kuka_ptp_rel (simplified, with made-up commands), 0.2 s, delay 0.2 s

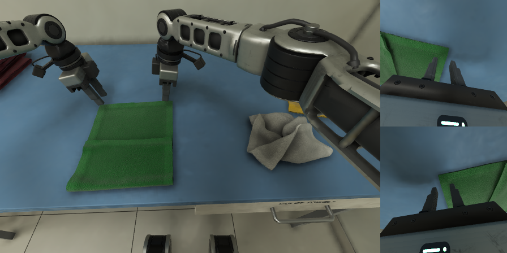R joints 85 -10 -94 37 98 -77 -50, 546 81 848, -2 20 -98, -100 -9 0, 30. L joints 88 49 -98 74 102 -75 -62, 529 287 847, 2 -20 -98, 100 8 0, 30. Torso joints 356. Base. Head 0 52. Camera 114 0 1223, 62 0 -79, 0 -100 0

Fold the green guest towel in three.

R: PTP_REL {A1 -0.77, A2 -1.13, A3 0.00, A4 -2.26, A5 -0.20, A6 0.28, A7 -1.14}
L: PTP_REL {A1 -0.91, A2 -0.41, A3 0.04, A4 -0.94, A5 -0.08, A6 0.64, A7 -0.60}
